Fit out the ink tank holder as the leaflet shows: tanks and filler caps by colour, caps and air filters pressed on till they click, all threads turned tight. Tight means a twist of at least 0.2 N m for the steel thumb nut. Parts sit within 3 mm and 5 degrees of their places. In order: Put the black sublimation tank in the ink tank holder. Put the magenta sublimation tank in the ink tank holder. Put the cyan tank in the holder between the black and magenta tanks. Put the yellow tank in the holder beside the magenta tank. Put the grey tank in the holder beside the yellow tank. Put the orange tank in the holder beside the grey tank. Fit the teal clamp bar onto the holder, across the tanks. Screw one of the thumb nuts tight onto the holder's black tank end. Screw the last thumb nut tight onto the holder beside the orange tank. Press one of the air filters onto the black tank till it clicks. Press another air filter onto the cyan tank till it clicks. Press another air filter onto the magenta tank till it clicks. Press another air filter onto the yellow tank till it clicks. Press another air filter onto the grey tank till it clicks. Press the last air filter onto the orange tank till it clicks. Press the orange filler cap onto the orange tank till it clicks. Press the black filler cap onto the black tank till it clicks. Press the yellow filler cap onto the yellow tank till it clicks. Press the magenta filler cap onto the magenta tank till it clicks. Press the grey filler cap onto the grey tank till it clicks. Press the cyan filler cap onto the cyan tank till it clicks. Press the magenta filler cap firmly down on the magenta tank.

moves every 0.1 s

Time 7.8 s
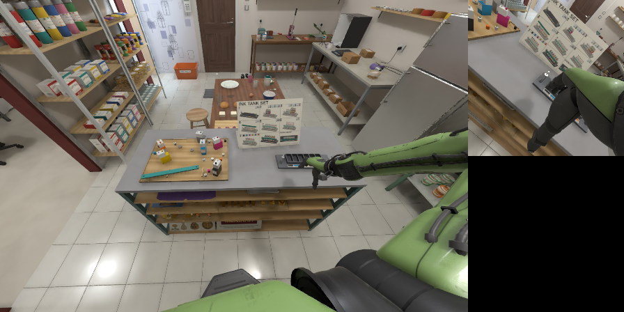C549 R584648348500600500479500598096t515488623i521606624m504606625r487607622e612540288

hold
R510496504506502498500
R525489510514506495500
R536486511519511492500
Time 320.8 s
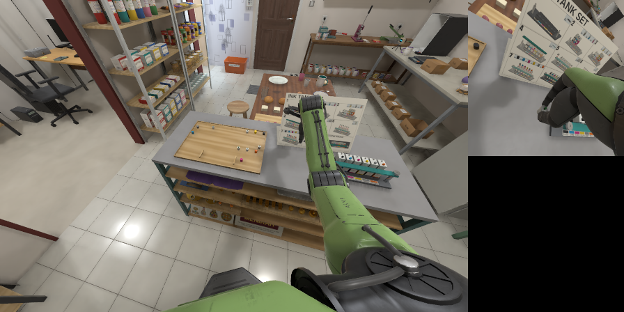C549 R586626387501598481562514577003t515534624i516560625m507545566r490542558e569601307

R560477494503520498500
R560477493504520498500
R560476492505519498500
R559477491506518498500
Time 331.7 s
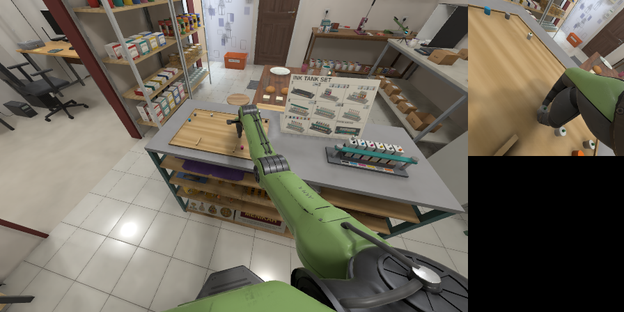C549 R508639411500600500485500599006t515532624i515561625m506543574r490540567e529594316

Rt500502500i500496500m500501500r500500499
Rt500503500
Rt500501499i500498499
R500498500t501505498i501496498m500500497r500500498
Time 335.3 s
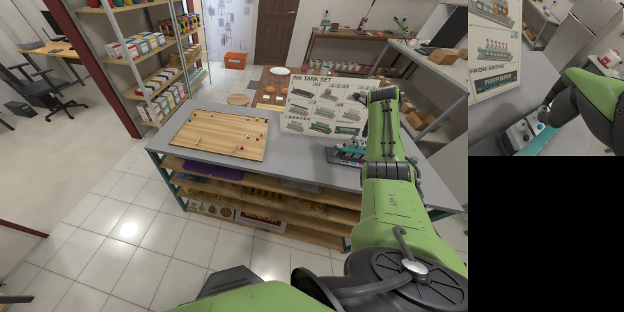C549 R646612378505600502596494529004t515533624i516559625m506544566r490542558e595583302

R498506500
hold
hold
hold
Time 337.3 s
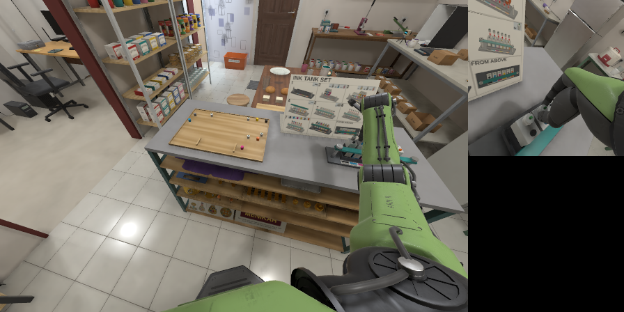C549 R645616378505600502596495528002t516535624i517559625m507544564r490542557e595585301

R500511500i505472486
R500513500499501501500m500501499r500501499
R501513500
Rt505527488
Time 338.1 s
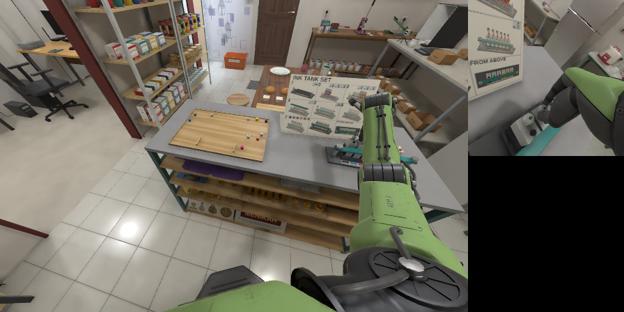C549 R645616377504600501596496527002t516535624i517559625m507545563r490544556e594585301

R500495500t503526489
R500495500500500500500
Rt503526489i504475488
hold
Rt503519493i503481492
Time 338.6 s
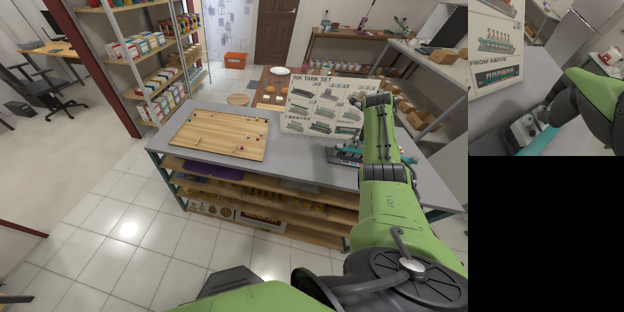C549 R645616377504600501596496528003t515534624i516558625m507545563r490544556e594584301

R499498499t501507498i501494498
R499499499t500499500i500501500
Rt500498500i500502500
Rt500497500i500503500
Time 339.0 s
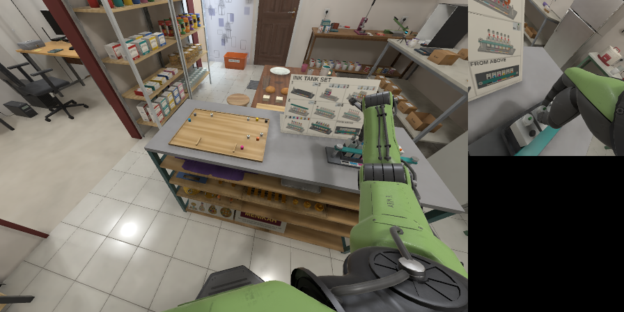C549 R645616377504600501596495528006t515532624i516561625m507545563r490544556e594585301

Rt500497500i500503500
R500499499i500503500
R500487500t500498500i500501500m500500502r500499502
R497473501501499501500t500496500i499504500m500498506r500498506
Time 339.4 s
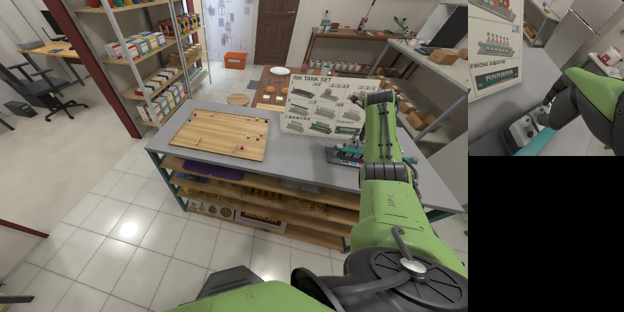C549 R645612377504600502596496528010t515529624i516564625m507545564r490543557e594584301

R481471507499494502500t500494500i499506500m500498507r500497507
R463478515497488503500m500499504r500498506
R449488521495483504500m500500502r500499504
R442496523495481504500m500500502r500500503
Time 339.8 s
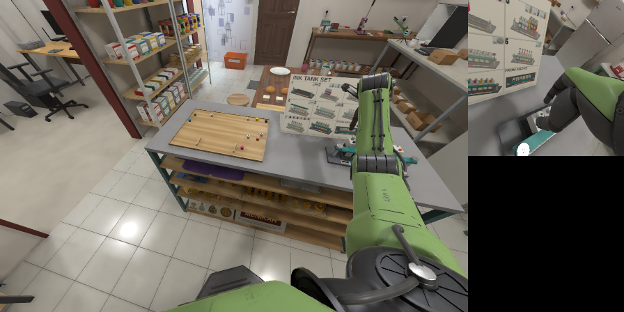C549 R629604384500600497589502545018t515524624i515570625m507544569r490540565e590582306

R440502523495481503500
R439505522496481503500m500500502
R440507520497482503500m500500502
R439509519497482503500m500500502
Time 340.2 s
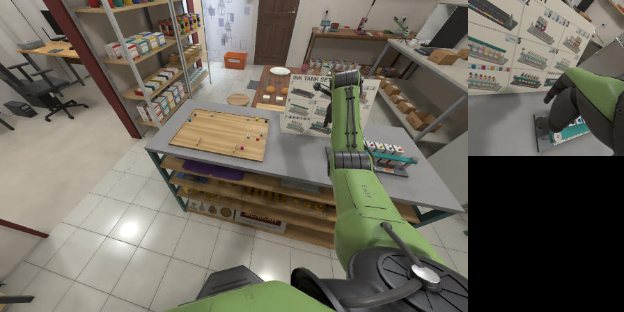C549 R603607392498600491574508567018t515523624i515570625m507543572r490540566e579585312

R438511518497482503500m500500502
R439512518498482502500
R439513516499482502500
R438513515500482502500
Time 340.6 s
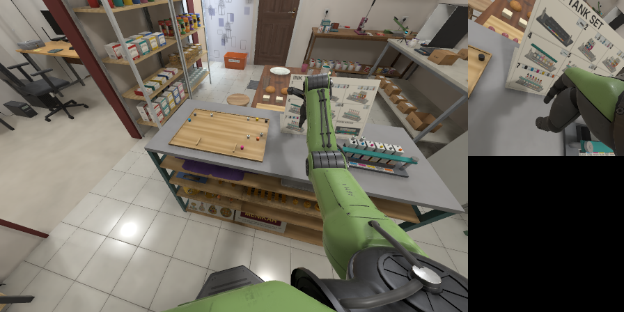C549 R578612399497599487553512584018t515523624i515570625m507543574r490540566e566589316

R437513514501482502500
R437513513502482502500
R437513512502482502500
R437514510503482501500
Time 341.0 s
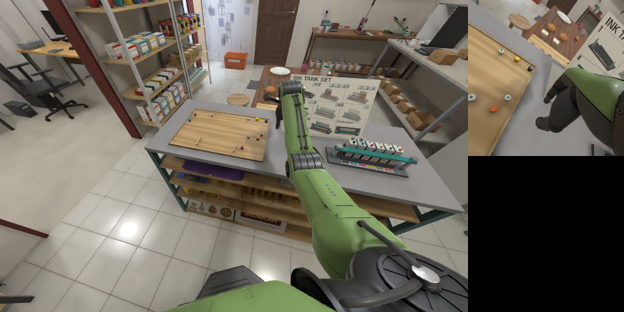C549 R552618404499599489529511595018t515523624i515570625m507543574r490540566e552592317

R437514509505482501500
R437515508506482501500
R441515508506483501500
R448518506506484500500
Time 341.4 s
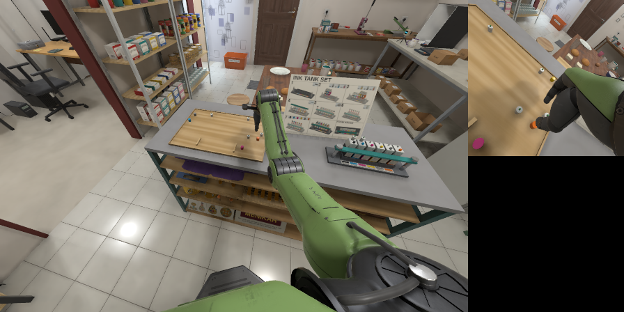C549 R527624408500600497503503600018t515523624i515570625m507543574r490540566e539596316

R468522503505490500500
R487525501
R498517500
hold
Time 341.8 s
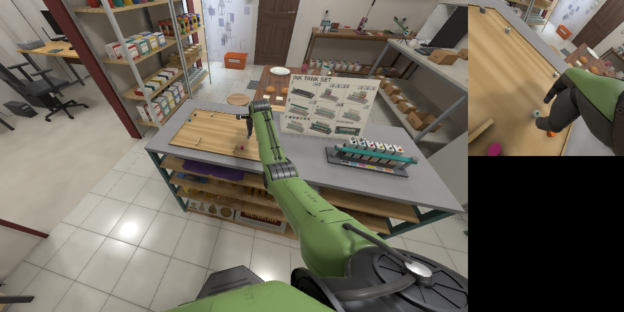C549 R521632408500600500497500600018t515523624i515570625m507543574r490540566e535599314

R500500500500500500500
hold
R500501500t500502500i500498500
R500507500t500504499i500496499r500500499
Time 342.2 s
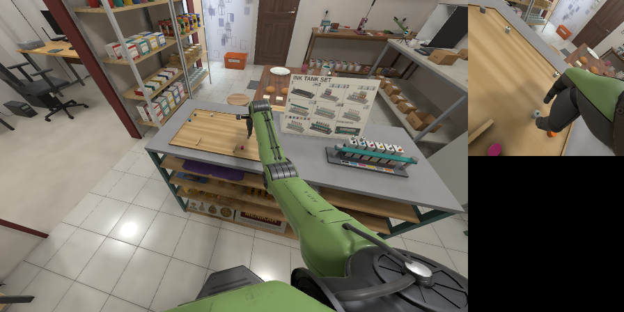C549 R521632409500600500497500600017t515524624i515569625m507543574r490540566e535599314

R499514501t500503500i500498500r500500501
R499517500t500510500i500491500
R499515500t500509501i501491501r500500501
R500509500t500501500i500498500
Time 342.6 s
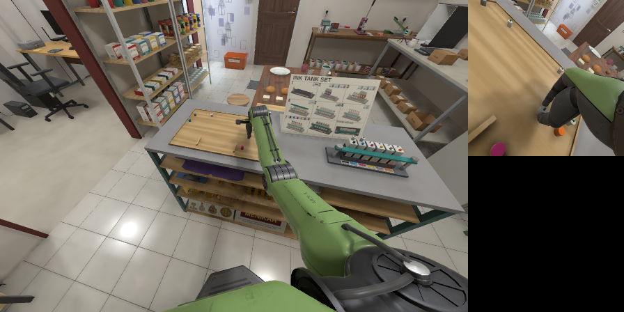C549 R521638409500600500497500600005t515532624i516562626m507543574r490540567e535601313

R500503500t501505498i501494498m500500499r500500498
Rt500506498m500500497r500500497
Rt500507499i500493499r500500497
Rm500500497r500500497
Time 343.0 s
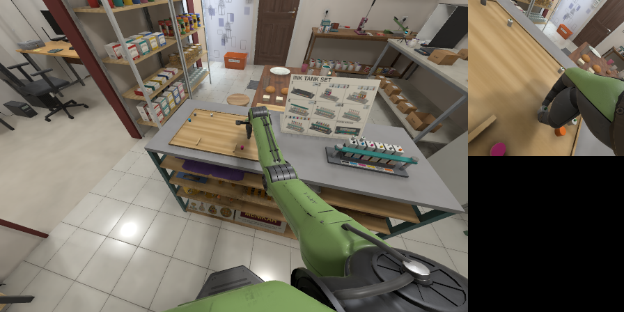C549 R521639409500600500497500600003t515533624i516560625m507543571r490540563e535601313

R500498500m500500497r500500497
R500486500m500500497r500500497
R500474500t501506498m500500497r500500497
R500478500
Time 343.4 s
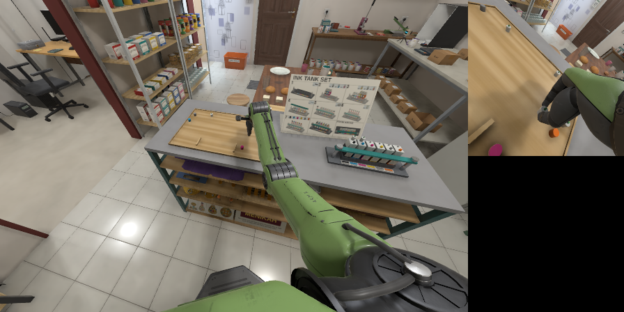C549 R521634409500600500497500600003t515533624i516560626m507544568r490541560e535600313

Ri501495498m500501498r500501498
hold
hold
R519490499497506500500
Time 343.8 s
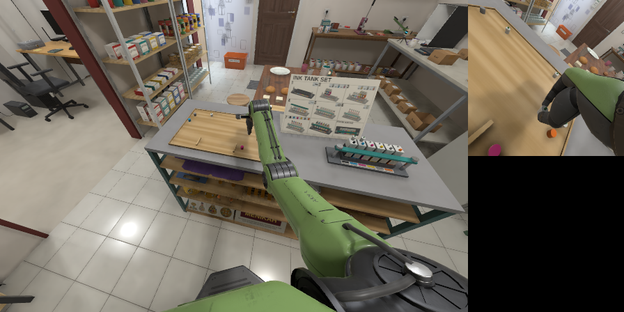C549 R522632408500600499498501600004t515534624i516560625m507545566r490541558e535599314

R538480497495512500500
R552476496494515500500
R557479494494516499500
R560480493495516499500
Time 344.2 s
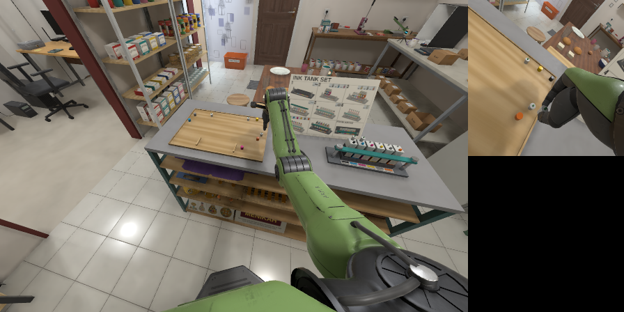C549 R540623407499600492517508598004t515534624i516560625m507545566r490541558e544595317

R560483491496516498500
R561483490497516498500
R561484489497516498500
R562484488498517498500
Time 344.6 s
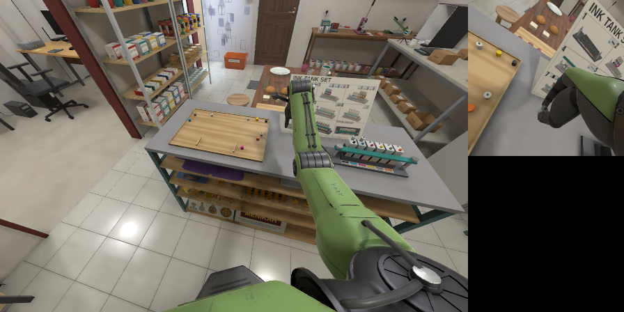C549 R565616403499599488540512591004t515534624i516560625m507545566r490541558e557591317

R561485487499517498500
R560485486500516498500
R560486484500516498500
R560487483501516498500
